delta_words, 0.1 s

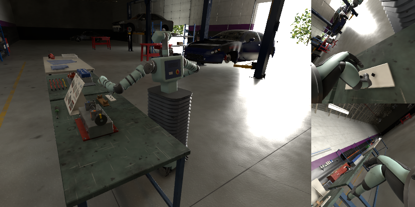R 56 517 2125, -85 5 -52, -53 -9 84, 81, tips 13 -10 103, 18 89 104, 3 90 105. L -443 616 1685, 0 100 0, -50 -1 -87, 11, tips 15 -23 91, 15 -56 92, 6 -37 62. Base. Camera 666, 1 38 92, 100 -2 0

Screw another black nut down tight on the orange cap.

R right 0 L down 5 near 1 cw 7t500500500i500500500m500500499 B500500500
